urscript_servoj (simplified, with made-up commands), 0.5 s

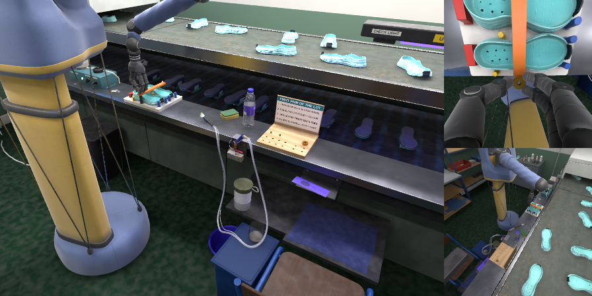R joints 80 29 -123 124 -62 -28 -71, 464 -106 863, 0 1 -100, -32 -95 -1, 17, tips 0 -21 177, 15 18 178, -15 19 178. Torso joints 910. Base. Camera -1010 -1080 1562, 80 24 -55, 30 -95 1
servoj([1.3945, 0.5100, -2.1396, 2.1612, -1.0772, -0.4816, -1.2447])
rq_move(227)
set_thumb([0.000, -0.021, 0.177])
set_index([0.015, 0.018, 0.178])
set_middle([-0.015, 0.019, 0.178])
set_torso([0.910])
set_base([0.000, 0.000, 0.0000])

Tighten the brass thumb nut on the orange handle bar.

servoj([1.3388, 0.5428, -2.0626, 2.1541, -1.1408, -0.4946, -0.2715])
rq_move(251)
set_thumb([0.000, -0.013, 0.174])
set_index([0.015, 0.012, 0.176])
set_middle([-0.015, 0.014, 0.176])
set_base([0.000, 0.000, 0.0003])
